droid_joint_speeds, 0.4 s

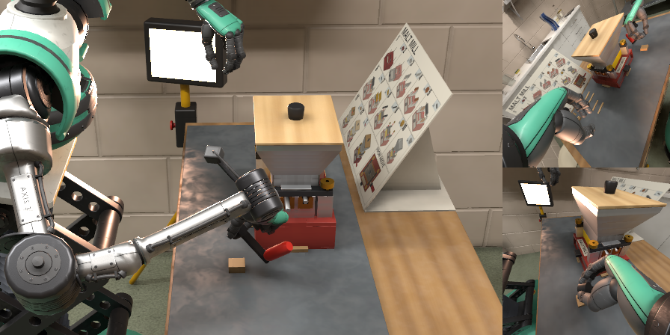R joints 24 54 -16 109 99 -80 -16, 405 -188 101, -42 31 -85, 60 80 0, 13, tips 14 30 124, 24 56 125, 9 61 126, -10 43 56, -22 42 51. L joints 66 101 -45 140 99 -56 7, 377 244 236, -1 -1 -100, -82 57 0, 20, tips 15 -29 124, 23 -65 125, 6 -64 125, -10 -41 66, -21 -39 59. Torso joints 213. Base. Camera 386 -1327 858, 3 87 -49, 100 -3 0

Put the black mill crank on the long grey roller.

[-0.05, -0.09, 0.10, -0.23, 0.19, 0.13, 0.33, 1.00, 0.000, 0.000, 0.000, 0.000, 0.000, 0.000, 0.000, 0.000, 0.000, 0.000, 0.000, 0.000, 0.000, 0.000, 0.000, 0.00, 0.00, 0.00, 0.00, 0.00, 0.00, 0.00, 0.79, 0.000, 0.000, 0.000, 0.000, 0.000, 0.000, 0.000, 0.000, 0.000, 0.000, 0.000, 0.000, 0.000, 0.000, 0.000, 0.000, 0.000, 0.000, 0.000]
